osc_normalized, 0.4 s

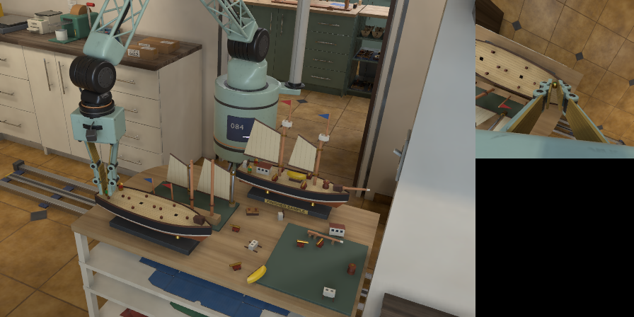R 835 -295 940, 0 0 -100, 3 -100 0, 12. Base. Camera 1814 217 1635, -87 -12 -49, -16 99 4

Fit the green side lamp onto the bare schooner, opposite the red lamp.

[0.001, 0.004, -0.023, 0.000, 0.000, 0.000, 1.00, 0.000, 0.000, 0.000]
